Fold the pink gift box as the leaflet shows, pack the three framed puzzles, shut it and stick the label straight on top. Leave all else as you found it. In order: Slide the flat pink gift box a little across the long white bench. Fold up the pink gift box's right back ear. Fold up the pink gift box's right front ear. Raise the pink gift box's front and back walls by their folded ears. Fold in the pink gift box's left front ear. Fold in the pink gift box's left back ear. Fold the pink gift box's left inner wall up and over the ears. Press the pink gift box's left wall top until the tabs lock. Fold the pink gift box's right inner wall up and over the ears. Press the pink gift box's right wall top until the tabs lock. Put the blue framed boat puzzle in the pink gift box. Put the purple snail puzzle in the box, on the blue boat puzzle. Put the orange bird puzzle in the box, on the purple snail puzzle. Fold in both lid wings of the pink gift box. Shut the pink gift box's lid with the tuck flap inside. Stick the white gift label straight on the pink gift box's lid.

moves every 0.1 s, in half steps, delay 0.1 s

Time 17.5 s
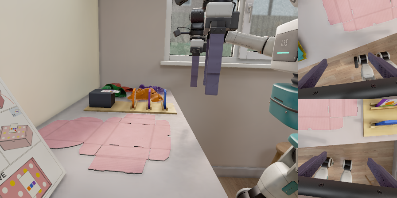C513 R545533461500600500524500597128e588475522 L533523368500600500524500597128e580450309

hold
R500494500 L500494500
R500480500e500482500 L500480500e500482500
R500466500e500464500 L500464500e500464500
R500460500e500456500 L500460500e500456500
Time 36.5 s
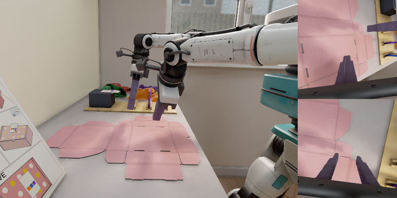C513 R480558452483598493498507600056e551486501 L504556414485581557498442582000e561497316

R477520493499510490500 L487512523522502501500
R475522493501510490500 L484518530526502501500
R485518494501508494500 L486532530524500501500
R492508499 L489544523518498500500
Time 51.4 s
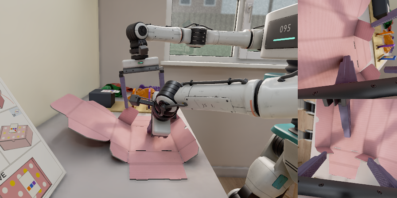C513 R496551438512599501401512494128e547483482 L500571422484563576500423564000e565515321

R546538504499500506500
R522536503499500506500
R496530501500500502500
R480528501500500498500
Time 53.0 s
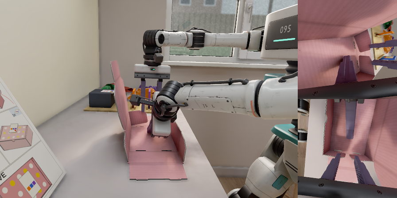C513 R500558438499600500400499494034e549486494 L500571422483563576500423564000e565515320

hold
hold
hold
R498514500
R498520500
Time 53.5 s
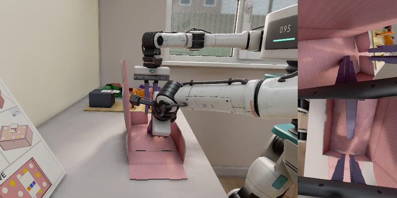C513 R500559438500600500400500494015e549486494 L500571422484563576500423564000e565515320

R498526500
R498532502
R498534502
R498534502
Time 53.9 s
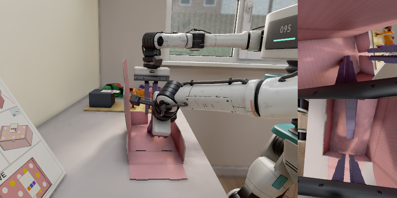C513 R499559438500600500400500494013e549487494 L500571422483563576500423564000e565515321

hold
R500534502
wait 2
L504520484
L505506476
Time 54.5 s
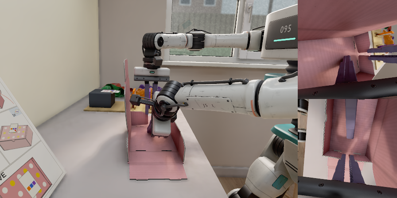C513 R499560438499600500400499494012e549487494 L500571422483563576500423564000e565515321

R500532502500500498500 L508484457491502495500
L510464441488502496500
L513446431488502496500
L520454420485502494500e517448450
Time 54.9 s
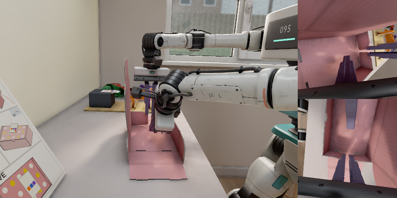C513 R499560438499600500400500494012e549487494 L502565413485568572499427568000e566511315

L523460412483504492500e520450452
L528464409481504490500e524452455
L536472410481504492500
L545482415483504492500
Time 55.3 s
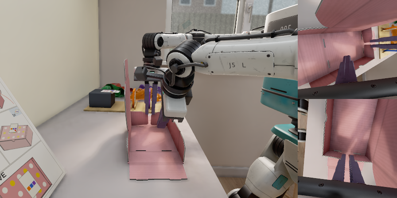C513 R499560438499600500400499494012e549487494 L508555394490577563497436577000e571501304

L557494421485502492500
L564504425485502492500
L558518439487502492500
L546530457489502495500
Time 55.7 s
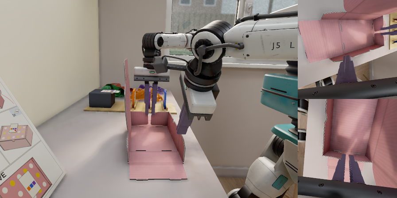C513 R499560438499600500400499494012e549487494 L521554377494584554495446584000e581495293

L522546483493502495500
L496556503
L466548512e471512522
L446530513
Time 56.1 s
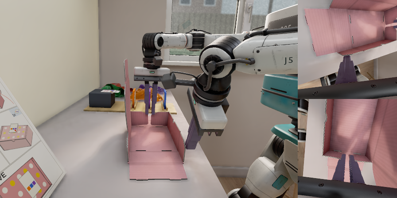C513 R499560438499600500400499494012e549487494 L525562373496586550495449586000e584497291

L437514520
L437506532
L446502547
L460502559
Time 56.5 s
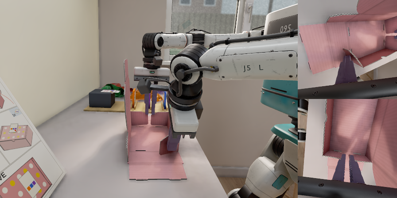C513 R499560438499600500400499494012e549487494 L512566379497586551495449586000e575499299

L482502564
L500502564
L515502554
L523504541500500500500e493496507
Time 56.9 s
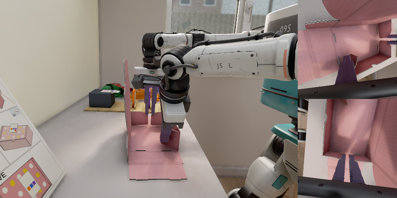C513 R499560438499600500400499494012e549487494 L510566393497586550495450586000e567500308

L521504525e498492500
L514502514
L507502507
L500502500
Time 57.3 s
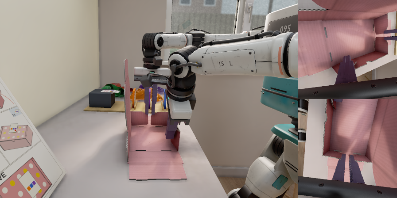C513 R499560438499600500400499494012e549487494 L515566398496587550495450586000e567499309

L489504491
L479504477
L468502454500500500500
L460500430502498502500
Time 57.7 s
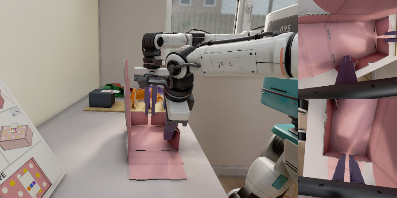C513 R499560438499600500400499494012e549487494 L512566394497586550495450586000e567499308

L461496414503496506500
L461492408505494509500
L451488411507492511500
L440488418506492513500
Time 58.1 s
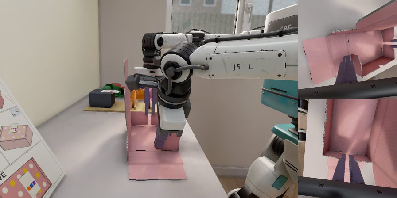C513 R499560438499600500400499494012e549487494 L504564376490584553495447584000e573500302

L428492432506492513500e502498496
L420498447505492511500e484500514
L418506477e467504538
L429514507500498502500
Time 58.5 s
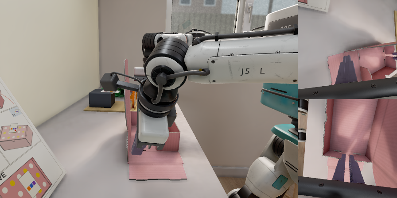C513 R499560438499600500400499494012e549487494 L491562363481581556495443582000e574500301

L453520536
L483522550
L517518544
L542512534500498502500
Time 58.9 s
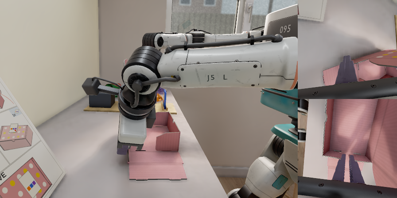C513 R499560438499600500400499494012e549487494 L481565370479581556495443582000e566502310

L556508531498498504500
L557504540494498503500
L546504552492498503500e508480485
L528502562491496505500e492480503
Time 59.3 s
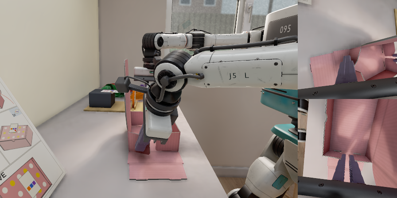C513 R499560438499600500400499494012e549487494 L493566378476582552495445584000e572502303

L506502567489496505500
L487504567489496505500
L475504555493498505500
L467502540496498503500
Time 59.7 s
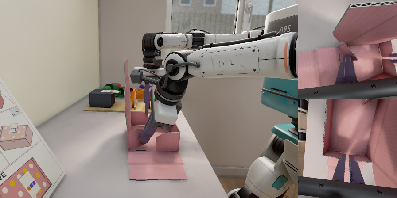C513 R499560438499600500400499494012e549487494 L494566391471584545495452587000e567498307

L469502524
L476502515
L485502506
L494502501
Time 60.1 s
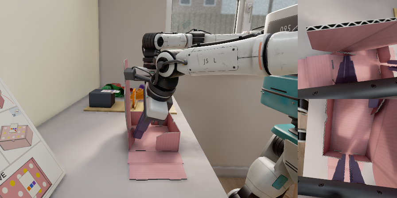C513 R499560438499600500400499494012e549487494 L489565396469585544495453588000e562499314

L505504493
L516504484500500498500
L529504463501502496500
L533504446499502494500
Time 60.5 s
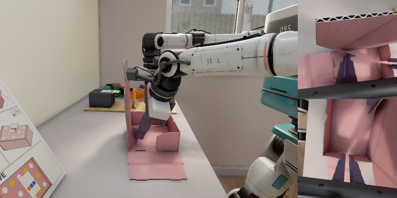C513 R499560438499600500400499494012e549487494 L492565394470585544495453588000e564499313

L527504433489502491500
L519502430479504487500e506474487
L514502423472506484500e494466499
L513502415468506482500e494466501
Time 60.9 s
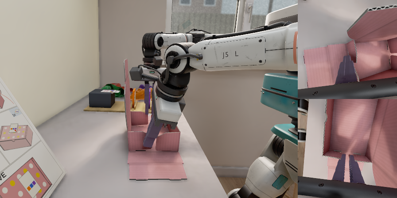C513 R499560438499600500400499494012e549487494 L498565379477591535494462592000e568496306

Re500508500 L516504407466508482500
L519504402466510480500
L518504404468510480500
L517504415472510482500
